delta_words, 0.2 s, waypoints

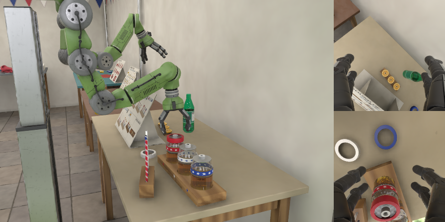R 33 403 1228, 9 100 0, 99 -9 8, 86, tips 19 -51 146, 18 51 147, -18 51 147, -18 -51 147. L -76 129 1793, 44 85 29, 83 -26 -49, 126, tips 18 74 147, 18 -74 147, -18 -74 147, -18 74 147. Base. Camera 543, 0 25 97, 100 1 0

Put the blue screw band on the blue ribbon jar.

R down 30 away 30 tipnear 1 ccw 17 tipleft 1 open 1i500500500m500500500r500500500 L near 1 tipaway 0 B500500500
